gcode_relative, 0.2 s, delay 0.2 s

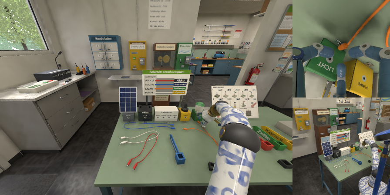R 659 -308 804, 52 0 -86, -13 99 -7, 30, tips 0 -23 133, 20 12 133, -20 11 133. Base. Camera 32 150 1331, 90 -1 -45, -1 -100 0

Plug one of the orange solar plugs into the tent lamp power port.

G91 G1 X-5.9 Y-0.9 Z-3.1 A4.8 B3.9 C-7.8 S29.7
